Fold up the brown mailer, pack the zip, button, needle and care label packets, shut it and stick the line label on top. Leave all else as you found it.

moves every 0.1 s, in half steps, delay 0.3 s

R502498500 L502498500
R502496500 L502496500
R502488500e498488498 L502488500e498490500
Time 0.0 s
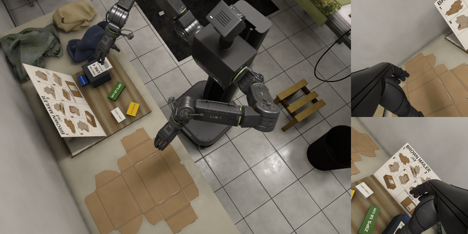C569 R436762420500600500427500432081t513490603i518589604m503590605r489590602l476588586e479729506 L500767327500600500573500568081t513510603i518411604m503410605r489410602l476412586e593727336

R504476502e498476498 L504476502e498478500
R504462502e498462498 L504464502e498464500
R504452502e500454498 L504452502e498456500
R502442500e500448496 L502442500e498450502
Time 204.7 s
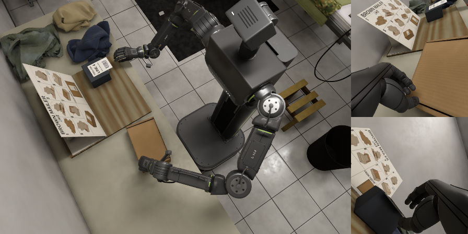C569 R433818450413547484458413473026t512520605i517559606m503559606r489559602l477561592e525765494 L482809308513598514594493467012t512473604i517449606m503449605r490448602l477446592e570752277

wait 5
R487498491t500501500i500499500m500499500r500499500l500499500
R469498484i500498500r500498500l500498500
R457498479t500506499i500496499m500498499
R455500479t500502500i500498500m500498500r500498500l500498500
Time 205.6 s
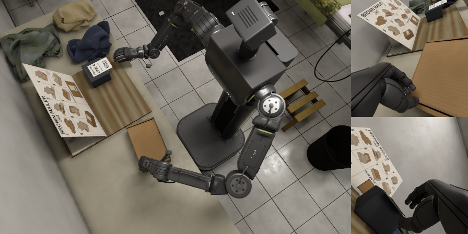C569 R433818449413547484458413473026t512520605i517559606m503558606r489559602l477561592e525766494 L482809308513598514594493467012t512473604i517449606m503449605r490448602l477446592e570752277

R459500481t500504499i500498499
R465500484t501506498i500496499m500498499
R479498491t500499500i501500500m500499500
Rt500498501i500501501
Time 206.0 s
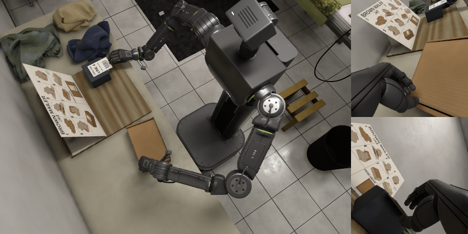C569 R425818446413547484458413473020t513523604i517556605m503556605r490557602l477559592e521770489 L482809308513598514594493467012t512473604i517449606m503449605r490448602l477446592e570752277

hold
R502498500t500500501i500498500m500498500r500497500l500497500
Rt500504500i500494500m500495500r500495500l500495500
Rt500505500m500495500l500495500
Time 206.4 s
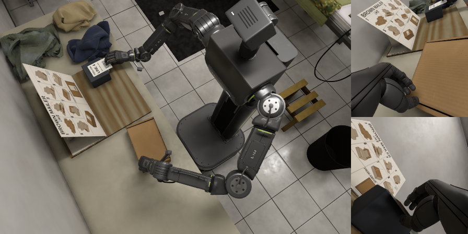C569 R422818444413547484458413473020t513523604i518556606m503555605r490556602l477558592e519771488 L482809308513598514594493467012t512473604i517449606m503449605r490448602l477446592e570752277

Rt500505500i500495500m500495500r500495500l500494500
Rt500505500i500494500m500495500r500495500l500494500
Rt500505500i500494500m500495500r500495500l500494500
Rt500505500i500494500m500495500r500495500l500494500
Rt500505500i500499499m500494500r500495500l500495500
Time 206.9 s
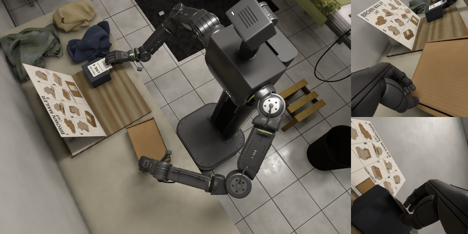C569 R421818444413547484458413473009t513528605i518549606m503550605r489551602l477552592e519771488 L482809308513598514594493467012t512473604i517449606m503449605r490448602l477446592e570752277

Rt500505500r500495500
Rt500504498i499494498m500500499r500493500l500494500
Rt501508497i499491498m501499498
Rt501512494i499489497m501497497
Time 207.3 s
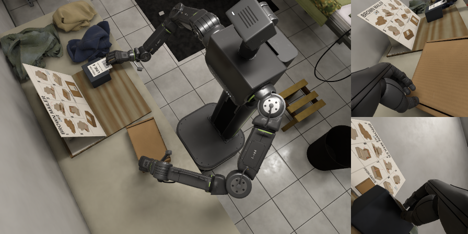C569 R422818445413547484458413473001t513532605i518547606m503544606r489545602l477545592e519771488 L482809308513598514594493467012t512473604i517449606m503449605r490448602l477446592e570752277

Rt501512495
Rr501498499
R504500500t501511496r501497499
R510498505
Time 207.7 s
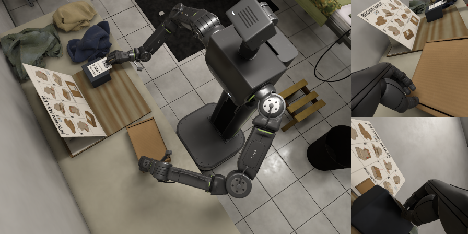C569 R422818445413547484458413473000t513533604i517545606m504544605r489539603l477540592e519771488 L482809308513598514594493467012t512473604i517449606m503449605r490448602l477446592e570752277

R516496507m500498499r500498499
R523492514r500497498
R533484518500500500500
R540470525
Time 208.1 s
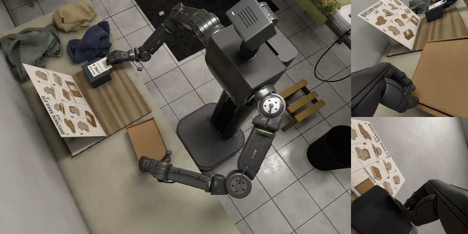C569 R422817445413547484458413473000t513534604i517545606m504544604r490539603l477540592e519770488 L482809308513598515594493467012t512473604i517449606m503449605r490448602l477446592e570752277

R542454527
R540442525500500502500
R539432523t500508497m500497499
R539420523498500504500
